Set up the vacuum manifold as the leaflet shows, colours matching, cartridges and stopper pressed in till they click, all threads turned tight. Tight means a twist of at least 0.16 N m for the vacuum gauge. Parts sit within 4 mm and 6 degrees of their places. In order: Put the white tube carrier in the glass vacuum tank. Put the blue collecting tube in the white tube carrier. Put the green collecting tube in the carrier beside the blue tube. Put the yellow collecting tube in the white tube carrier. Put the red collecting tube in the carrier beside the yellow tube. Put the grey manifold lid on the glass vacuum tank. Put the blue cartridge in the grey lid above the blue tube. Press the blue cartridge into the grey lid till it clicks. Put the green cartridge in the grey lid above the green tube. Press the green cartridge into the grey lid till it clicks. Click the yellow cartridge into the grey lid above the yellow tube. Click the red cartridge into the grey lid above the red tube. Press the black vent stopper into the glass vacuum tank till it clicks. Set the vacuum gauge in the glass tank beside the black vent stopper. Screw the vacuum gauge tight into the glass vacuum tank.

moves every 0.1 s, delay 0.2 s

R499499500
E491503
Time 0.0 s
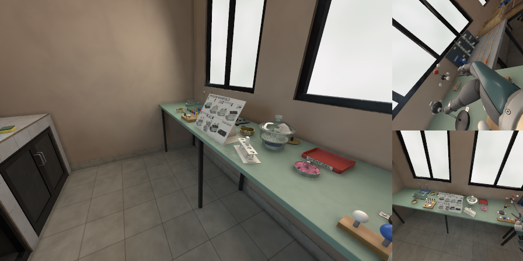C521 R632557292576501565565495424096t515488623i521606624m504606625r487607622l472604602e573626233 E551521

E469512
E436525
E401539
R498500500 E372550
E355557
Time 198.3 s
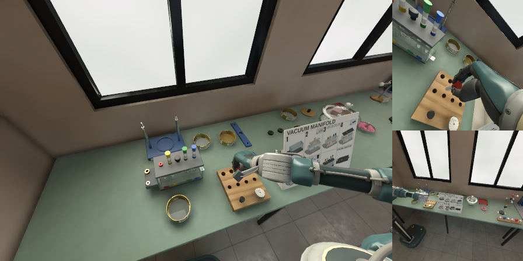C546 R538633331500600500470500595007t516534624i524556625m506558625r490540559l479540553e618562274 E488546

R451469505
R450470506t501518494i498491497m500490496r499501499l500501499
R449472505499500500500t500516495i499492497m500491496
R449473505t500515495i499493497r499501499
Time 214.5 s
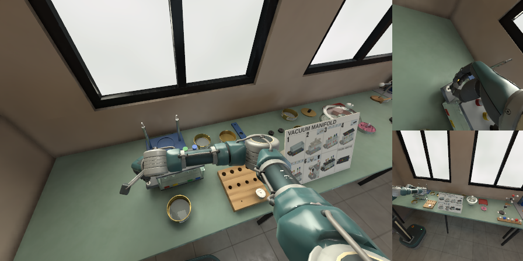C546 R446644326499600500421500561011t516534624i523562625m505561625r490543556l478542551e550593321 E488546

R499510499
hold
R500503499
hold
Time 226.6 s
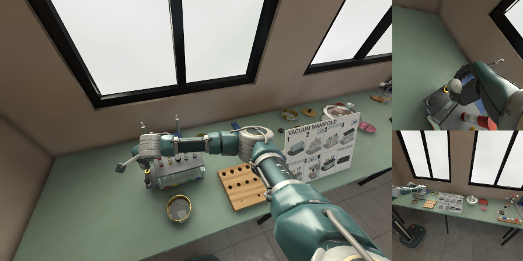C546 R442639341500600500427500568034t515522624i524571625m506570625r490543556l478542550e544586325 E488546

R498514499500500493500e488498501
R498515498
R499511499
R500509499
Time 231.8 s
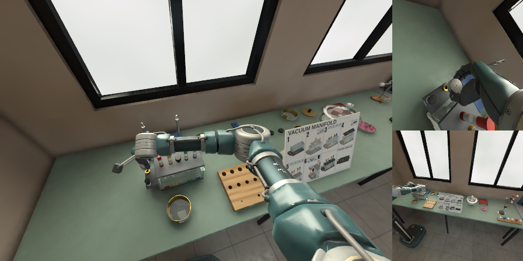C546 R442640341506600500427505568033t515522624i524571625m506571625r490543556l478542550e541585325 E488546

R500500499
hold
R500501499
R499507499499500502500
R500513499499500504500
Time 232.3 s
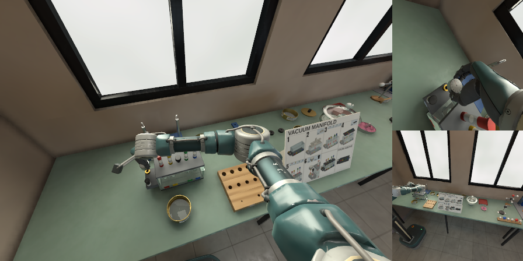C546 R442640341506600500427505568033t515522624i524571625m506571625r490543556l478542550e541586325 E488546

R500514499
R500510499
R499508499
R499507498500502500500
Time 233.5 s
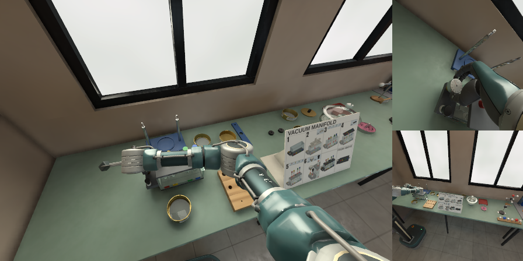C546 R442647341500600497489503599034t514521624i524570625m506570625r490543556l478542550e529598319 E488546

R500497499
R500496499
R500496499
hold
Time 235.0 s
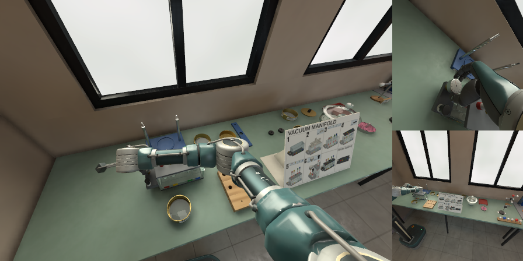C546 R442646341515599501462505593040t515518624i524574625m506574626r490543556l478542550e529592322 E488546

R500500497504460495500r500497505l501498504
R500500496503462497500t500504500i499497500m500496500r500498507l500499507e519485508
R500499498502468499500t500506500i499495500m500494500r500499506
R500499499501475500500i500495500
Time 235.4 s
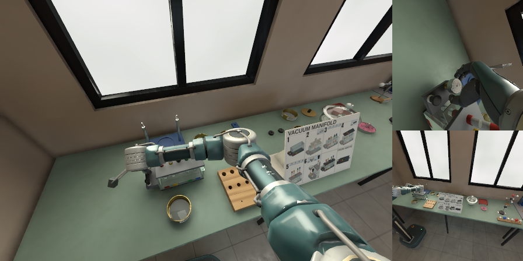C546 R442647340521596517419508558047t515515624i524578625m506578626r490541561l479539555e535586325 E488546

R500500499501483500500t500501500i500499500m500499500
R500500499500494500500t500505499i500498500m500498499r500500499l501500499
R499500499500516499500t501510498i499496499m500495498r500500497l501500497
R498501500500539499500t501515497i499492499m500493498e475513494
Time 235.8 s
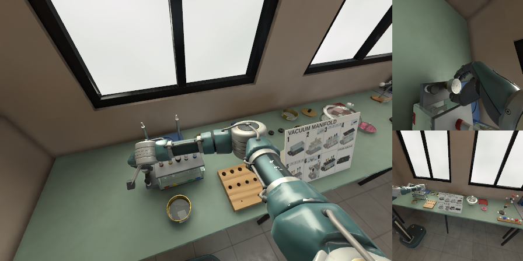C546 R442647340515596524405508529039t515520624i524574625m506573626r490541566l478539560e539582326 E488546

R496501500500554499500r500500497l501500497
R497500501500561499500m500494499r500500497l501501497
R498500501500563499500e449517483
R498500501501561499500t503512498i500495499m500496499r500500497l500500498
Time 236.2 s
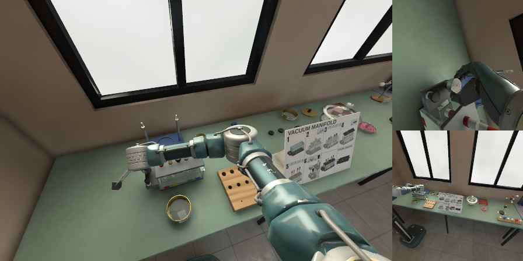C546 R441647341526596512434508575034t514522624i523572625m506570625r490540562l479539556e526589323 E488546

R499500501501552498500t503510498i500496499m500497499r500500497l500500498e456502485
R499500500500541499500t503507499i500498499m500499499r500500498e466494490
R499500500500526499500t501502500i500499500m500499500r500500501l500501500
Rt501500500i500501500m500500501l500500501e489493498
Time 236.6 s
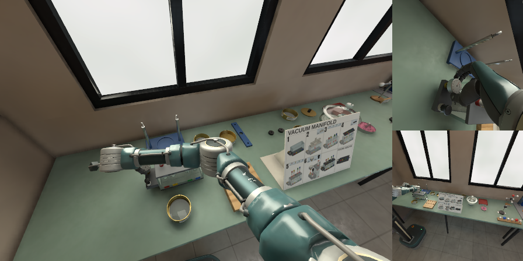C546 R442647341527596490506508599035t513521624i524572625m506570625r491540559l479539554e510591317 E488546

R499500498501489500500t501499500m500501500
R499499498501468501500t501498500i500502500m500502500l501500501
R499499497500451501500t501498500i500503500m500502499e536490518
R500499496500443501500t500495500i500505500m500506500r500500501l501500501
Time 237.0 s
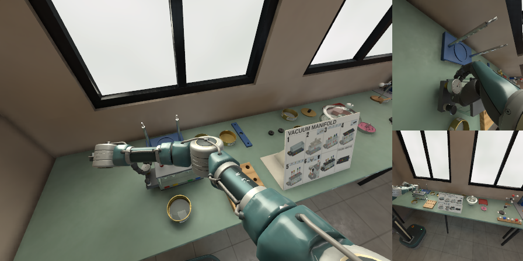C546 R442647341527596490509508599038t513519624i524573625m506572625r491540560l479540554e512589319 E488546

R502499496500439501500t501496500m500505500r500500502l500500502e548483518
R502499496500438501500t501504500i500497500m500498500r499500505l500499505e548481515
R502499497500445501500e540481511
R501499497500455501500t501506500
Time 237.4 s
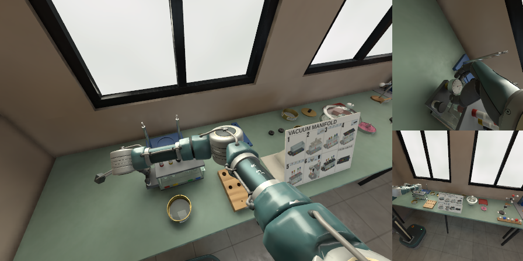C546 R441647341526596512435508575047t514515624i524578625m506577625r491540562l479540556e530582326 E488546

R500499498500471501500i500499500m501500500r500500501
R500499499500489501500t501507499i499497500m500498500r500500499l500501499
R499500500499515500500t501512498i499495499m500495499r500500497l500500497
R498501501499539499500t501514497i499494499l501500497e476515494
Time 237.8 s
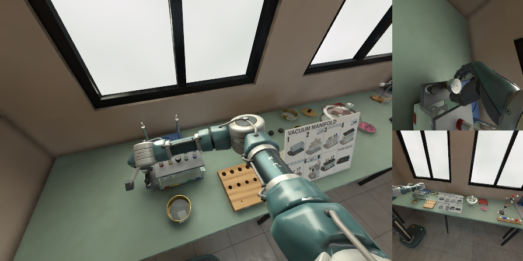C546 R441647340516596524405508530038t515520624i524574625m506573625r490540566l479539560e538578328 E488546

R497501501500554499500t501514497i499492498m500493498r500500497l501500497
R497500502501561499500r500500497l501501497e455516488
R498500503501563499500i499493499
R499500503500561499500m500495499r500500497l500500498
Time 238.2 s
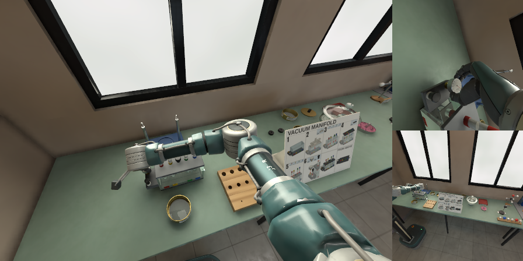C546 R441647341525596512434508575034t515522624i523572625m506571625r490540562l479539556e525584325 E488546

R500500502500551499500r500501497l500500498
R500500501500540498500t502511498i500496499m500497499r500500498
R500500500501526498500t501504500i500499500m500499500r500500501l501500500
R500500499501514499500t500499500i500501500m500501500l500500501
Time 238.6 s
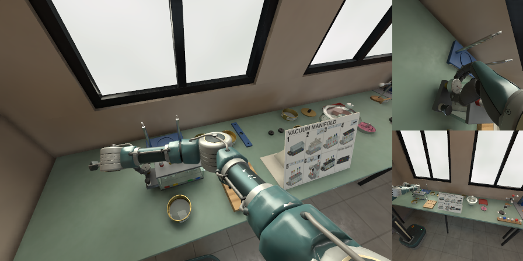C546 R442647341526596490506509599034t514521624i523572625m506571625r490541559l479540553e510590318 E488546

R500500499500505500500i500501500m500501500e495497499
Rt501498500i500502500m500502500l500500501
Rt501498500i500502500m500502500
Rt501496500i500504500m500504500
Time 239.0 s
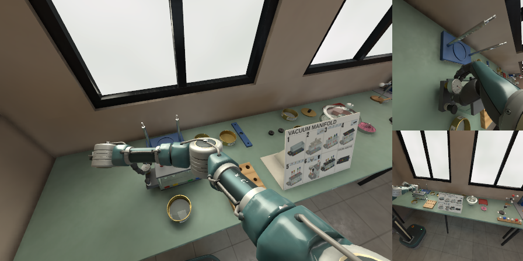C546 R442647341525596486524508597038t513520624i524573625m506572625r490540560l478540554e507589316 E488546

Ri500503500r500500501l501500501
Rm500503500r500500502l500500502
Ri500501500m500502500r500501503l500500504
R501499500r500501503
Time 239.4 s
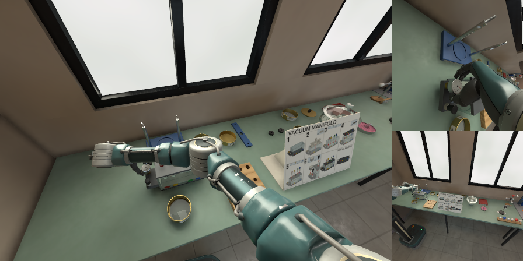C546 R442647341525596486524508597045t514516624i524577625m506576625r490540561l479540555e507589316 E488546

Ri500501500r500500502l501499502
Rr500500502l500500501
Rl500500501
Rr500500502l500500501
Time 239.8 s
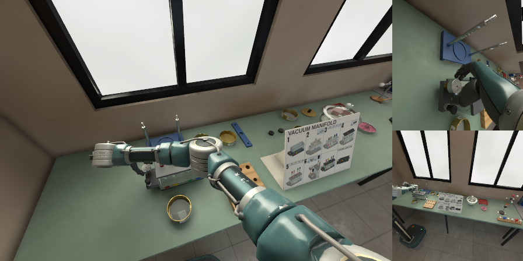C546 R442647341525596486524508597047t515516624i524578625m506578625r490541564l479539559e507589317 E488546

R500500498500491500500
R500500498500475500500
R500499497500458501500
R500499497500446501500e541488519
R501499496500440501500
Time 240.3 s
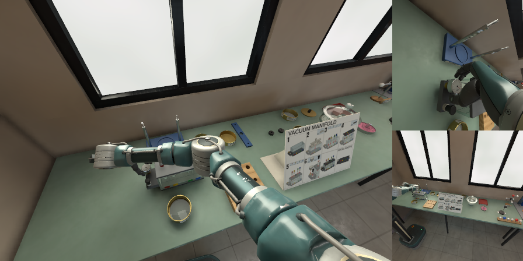C546 R442647341528596491502509600047t515515624i524578625m506578625r490541566l478539560e514589320 E488546

R502500496500438501500e549481517
R502499496500441502500t500505500i500495500m500496500e545481513
R501499497500449502500e536482509
R500499498500463502500t500505500m500496500
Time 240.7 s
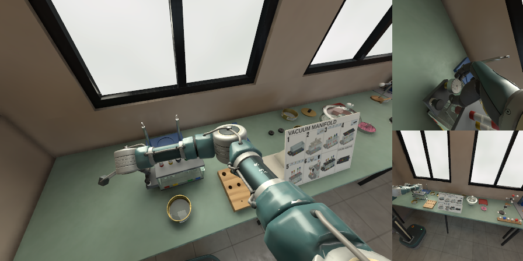C546 R442647341525596515427509568047t515516624i524578625m506578625r490541566l478539560e532581326 E488546

R500499499500479501500t500501500i500501500m500501500
R499500499500502500500t501504499i500498500m500499500r500500499l500500499
R498500499499528499500t501510498i499496499m500497499r500500497l501500497
R497501500499548499500t501512497i499493499m500494498e469517493
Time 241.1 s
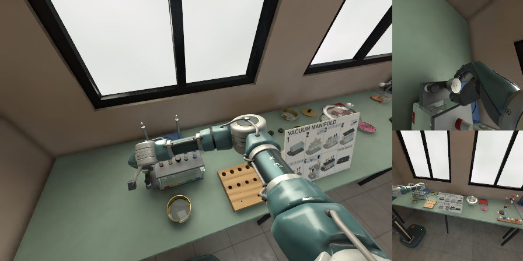C546 R442647341515596524405508530039t515520624i524575625m506575625r490541566l478539560e538578328 E488546

R497500502500558499500t501511498r500500497
R497500502501562499500t502512498i499492499m500495499r500500497l501501497
R498500503501563499500t502513498e451515482
R499499502501557499500i499494500r500500497
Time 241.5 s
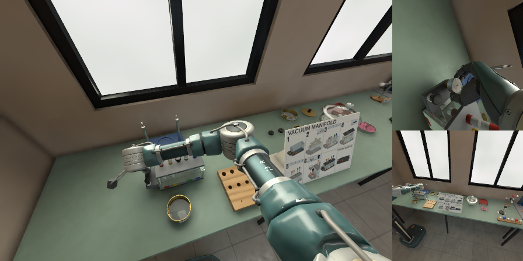C546 R442647341527596509443509582035t514522624i524573625m506572624r490541563l479539557e523586324 E488546

R500499502501547499500t503514497r500500497l500500498
R501500501500533499500t502507499i500498500m500498500r500500499l500500499
R501500500500519499500t501500500i500500499m500500499r500500501l500500501
R500500500500500499500t500499500i500501499m500501500
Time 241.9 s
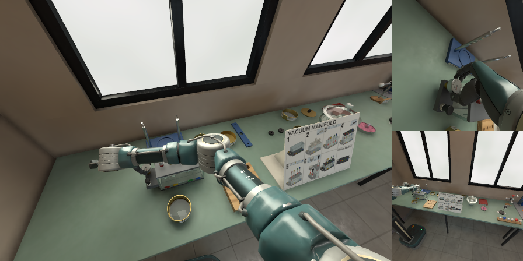C546 R442647341526596489512508599035t513522624i523572625m506571624r491541559l479540554e509590317 E488546

R499500499500479500500t500498500i500502500m500502500e514494509
R500499498501459501500t500498500i500502500m500502500
R501499496501446501500t500498500i500503500m500503500
R501499496500439501500t500497500m500503500e547485518
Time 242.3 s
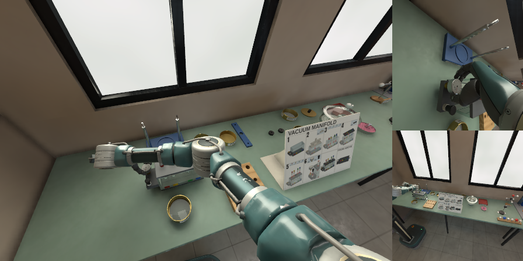C546 R442647341527596491502509600039t513519624i524574625m506573624r491541561l479540555e514588320 E488546

R501499496500437501500r500500501e548480517
R502499496500441501500t502505500i500496501m500497501r499500505l500499505e544481513
R502499496500449501500i500496501e536483509
R501498498500463501500i500496500
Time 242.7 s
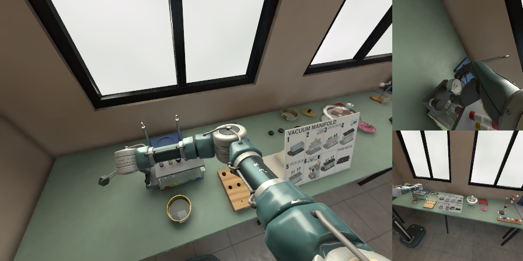C546 R442647341525596515427508568044t513516624i524576625m506576624r491541561l479540555e532581326 E488546

R500499499500478501500i500499500m500501500r500500501l500500501
R499500499499501501500t501506499i500497499m500499499r500500498l500501498
R498500499499527500500t501512497i499495498m500496498r500500497l501500497
R497500500500548499500i499494498l501501497e468516493
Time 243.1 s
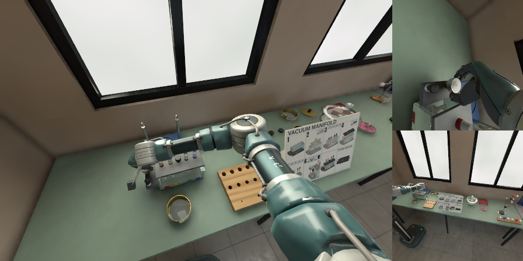C546 R442647340516596524405508529037t515521624i524574626m506573625r490540566l479539560e538578328 E488546

R497500501500558499500t501513498i499491499m500494499r500500497l501501497
R497499502501562499500r500500497
R498499503500563499500t502513497l500500498e450516482
R499500502500557498500t503513497i499494499m500497499r500501497l500500498
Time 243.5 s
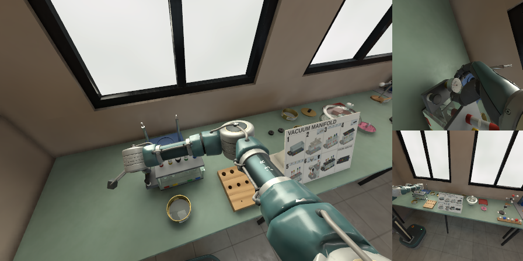C546 R442647341526596509443508582034t514522624i524573625m506571624r490541562l479540556e523586324 E488546

R500500501501547498500t503510498i499497500m500499500l500500498
R500500500501533499500t502506499i500498500r500500499l500500499
R500499500501519500500t500500501i500499500m500499500r500499502l500500501
R500500500500509500500t500499500i500501500m500501500
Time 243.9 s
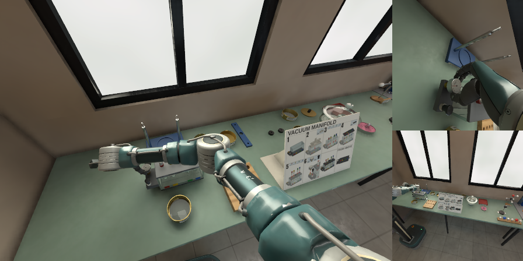C546 R442647341526596489512508599035t513521624i523573625m506571625r490541559l478540553e509590317 E488546

Rt500499500
Rt501499500i500503500m500503500
Rt501498500i500503500m500503500
Rt501495500i500504500m500505500r500500502l500500502
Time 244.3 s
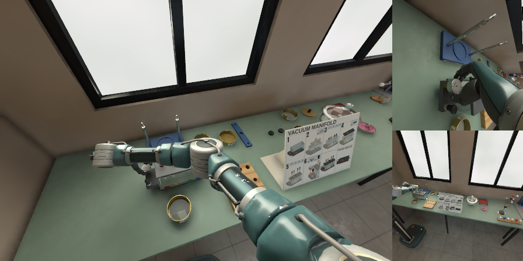C546 R442647341524596486524508597038t513519625i524574626m506572625r490540561l478540554e507590316 E488546

Rt501496500m500504500
Rt501498500m500503500r500501503
R500499499500495500500r500500502l500500502
R499499498500480500500t501500500r500500502e513496508
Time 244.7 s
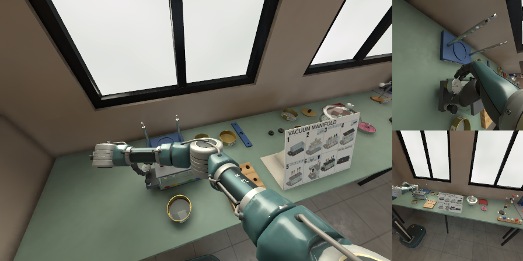C546 R442647341525596486524508597047t514515625i524578626m506577625r490540563l478540556e507590316 E488546

R499499498500463500500r500500502
R500500497500449501500r500500502l501500501e538488519
R501499497500441501500
R502500496500438501500e549483517
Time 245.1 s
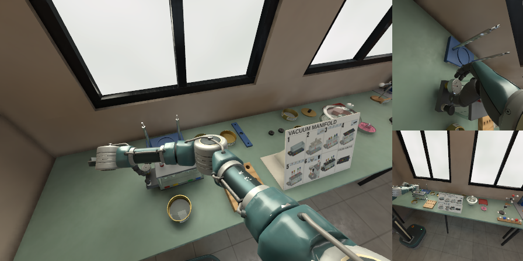C546 R442647341529596495489508599047t515515625i524578626m506578625r490540565l478540558e517587321 E488546

R502499496500440501500t500505500i500496500m500497501l500499501e547481514
R502499496500447502500t500506500i500495500m500496501e539482510
R501499497500458502500i500495500m500495500e529485507
R500499498500474501500i500499500m500499500
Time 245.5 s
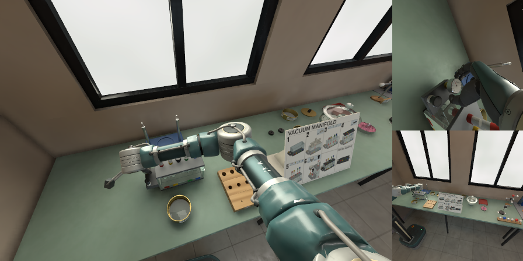C546 R442647341523596518419509557044t515517625i524576626m506576625r490540566l479540559e534580327 E488546

R499500499499494500500t500505499i500496499m500498499r500500498l501500499
R498501499499520500500t501509498i499495499m500497499r500500497l501500497
R498501500499542500500t501505499i500496499m500498499
R498500501500556499500r500500497e461518490
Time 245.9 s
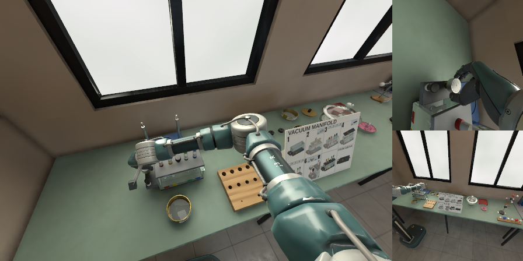C546 R442647340517596523406508534037t515522624i524574625m506573625r490540565l479539559e536579327 E488546

R498500502500562499500t502506499i499496499m500498499r500500497l501500498
R498500502501563498500t502508498i499495499l501501498
R499500502501559498500t502510498m500497499r500500497l500501498
R500500501501550499500t502512498r500500497l500500498e460509483
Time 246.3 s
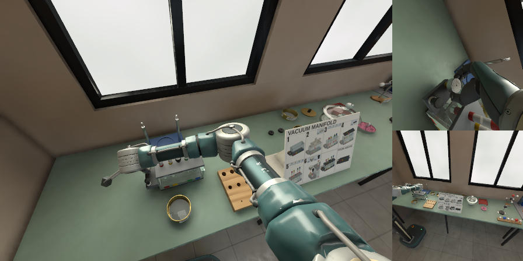C546 R442647341527596504456508590036t514521624i524573625m506572624r490540562l479539556e520587322 E488546

R500500501500538499500t502508499i500497500m500498500r500500499l500500499
R500500501500523499500t501502500i500499500m500499500r500500501l500500501
R500500500500507499500t501499500i500501500m500501500
R499500499501485500500t501499500i500502500m500502500
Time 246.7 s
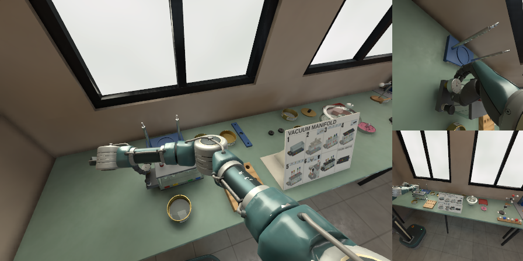C546 R442647341525596487518509598036t514521624i524573625m506571624r490540559l479540554e508590317 E488546

R499499498501465501500t501498500i500503500m500503500
R500499497500449501500t501498500i500503500m500503500l501500500e539488519
R502499496500441501500t500497500m500503500
R502499496500437501500t500498500e549482518
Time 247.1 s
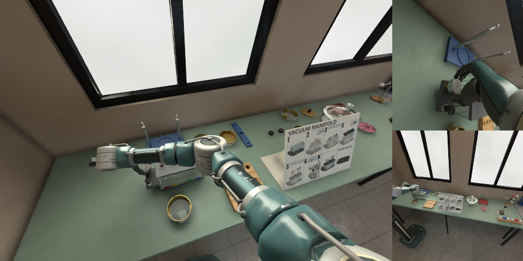C546 R442647341528596495490508599041t515519624i524575625m506574624r490540561l479540555e517588321 E488546

R502499496500439501500t500504500i500496500m500497501r500500505l500499505e547482514
R501499497500446501500e539482510
R501499497500458501500i500496500
R500499498500474501500t500503500i499500500m500501500l500500501
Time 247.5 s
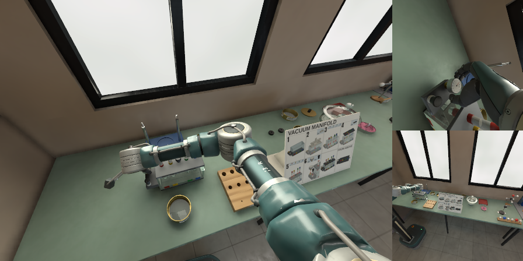C546 R442647340523596518419508557041t515519624i524575625m506574625r491540563l479539557e534581327 E488546

R499499499499493501500t501507499i499497500m500499499r500501498l500500498
R499500499499520500500t501512497i499495499m500496498r500500497
R498500500500542499500i500494499l501500497e473515494
R497500501500556499500t501509498r500500497l501501497
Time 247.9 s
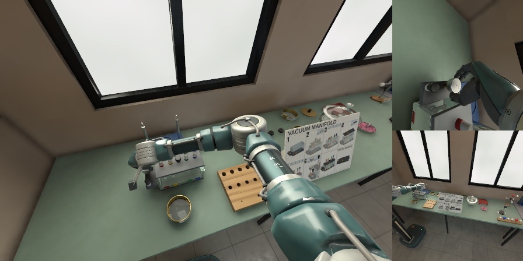C546 R442647340516596523406508533036t515522624i523574625m506573625r490541565l479539558e537580327 E488546

R497500502500562499500t501510498i499493499r500500497e453517487
R498500502500563499500i499494499l500500498
R498500502501559498500t502514497i499493499m500496499r499500497l500500498
R499500502501550498500l500500498
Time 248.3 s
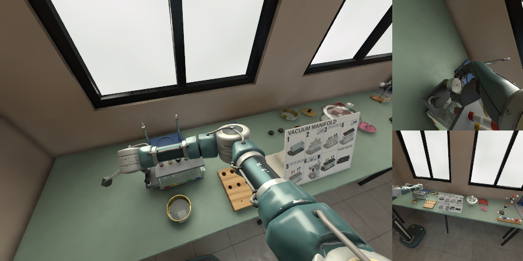C546 R442647341528596504456509590035t514522624i524573625m506571624r491540561l479540555e520587322 E488546

R500500501501538499500t502509499i500496500m500498500r500500499e470505486
R500499500500523500500t501502500i500499500m500499500r501500501l500500501
R500499500500512500500t501499500i500501500m500501500
Rt501499500i500502500m500502500
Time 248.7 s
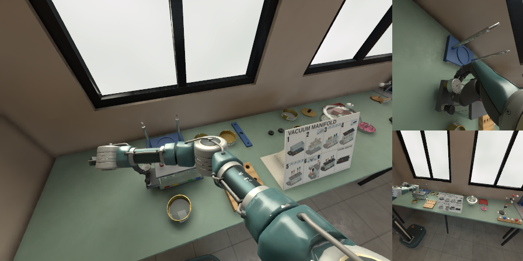C546 R442647341525596487518508598035t513521624i524573625m506571624r490540559l479540553e508590317 E488546

Rt501499500i500503500m500503500r500500501
Rt501498500i500503500m500503500
Rt501497500i500503500m500503500
Rt500498500i500501500
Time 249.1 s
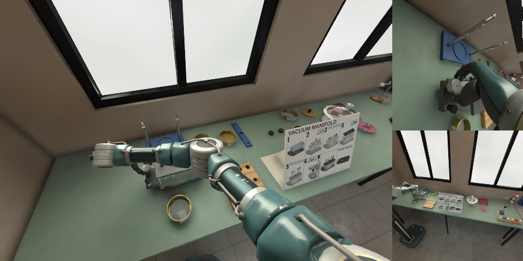C546 R442647341524596486524508597042t514518624i524576625m506575624r491540561l479540555e508590316 E488546

R500500499500499500500t501498500i500501500m500502500r499500502l500500502
R500500499500485500500t501498500i500501500m500502500l500499504
R500500498500468500500m500502501
R500499497501452500500r500500502e535489518
R500499496500443501500i500501500r500500502l500500502
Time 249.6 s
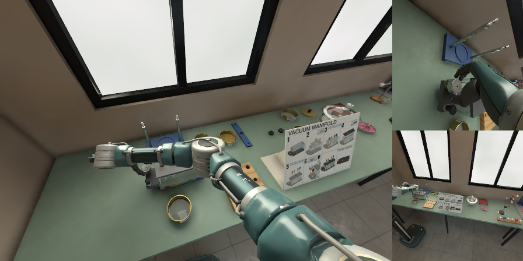C546 R442647341527596491503508600046t515516624i524577625m506577625r490540563l478539558e512590318 E488546

R501499496500439501500r500500502e549484518
R502500496500438501500t500503500i500498500m500498500r500500502e549482515
R502499496500444501500t500505500i500495500m500495500e542482511
R501499497500454502500m500495500e532483508
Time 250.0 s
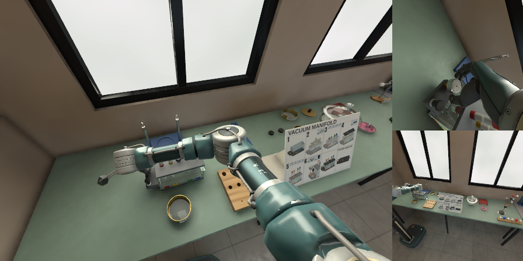C546 R442647341525596515428508569047t515516624i524578625m506578625r490540565l478539560e529583325 E488546

R500499499500470502500t500504500i500496500m500495500
R500500499499486501500i500499500m500500499
R499500499499512500500t501506499i499497500m500498499r500501498l501501498
R498500500499536499500t501511498i499495499m500496498r500500497
